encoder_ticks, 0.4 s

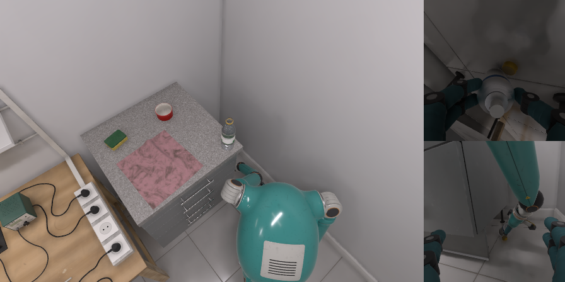R joints 20 0 -8 92 102 -54 -29, 367 53 242, 42 91 0, 91 -42 -5, 126, tips 0 -75 146, 12 74 147, -12 74 147. L joints 97 -14 107 51 42 38 -122, 564 330 85, 9 71 -70, -85 -32 -43, 41, tips 0 33 145, 12 -24 146, -12 -27 145. Torso joints 10. Camera -299 286 1925, 53 6 -85, 10 -99 -1
2280,2051,1958,3091,3210,1429,1717,126,0,-75,146,12,74,147,-12,74,147,3146,1889,3269,2630,2529,2475,661,41,0,33,145,12,-24,146,-12,-27,145,10

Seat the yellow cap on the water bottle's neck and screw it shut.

2280,2051,1958,3091,3210,1429,1717,126,0,-75,146,12,74,146,-12,74,146,3201,1899,3329,2615,2569,2529,611,26,0,10,139,12,-7,141,-12,-9,139,10
